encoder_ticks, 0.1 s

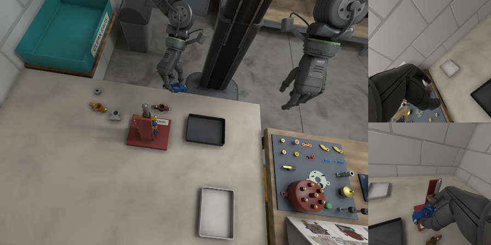R joints 58 75 -90 127 14 -59 130, 472 -278 225, 32 37 -87, 76 -65 0, 14, tips 12 20 104, 12 55 105, 6 38 53, -8 35 48, -18 35 43. L joints 115 15 -120 102 69 -62 96, 543 1 360, 0 0 -100, -100 0 0, 26, tips 12 -13 105, 13 -65 105, 5 -37 62, -9 -34 56, -18 -33 50. Torso joints 859. Base. Camera 823 -266 748, -40 5 -91, -11 99 11
2707,2900,1021,3493,2207,1382,3529,14,12,20,104,12,55,105,6,38,53,-8,35,48,-18,35,43,3355,2222,687,3211,2834,1347,3136,26,12,-13,105,13,-65,105,5,-37,62,-9,-34,56,-18,-33,50,859,0,0,2048

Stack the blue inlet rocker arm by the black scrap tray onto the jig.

2793,2943,1079,3473,2385,1406,3384,0,13,37,100,15,41,101,6,37,53,-8,35,47,-18,34,43,3355,2222,687,3210,2834,1347,3136,26,12,-13,105,13,-65,105,5,-37,62,-9,-34,55,-18,-33,50,859,0,0,2048
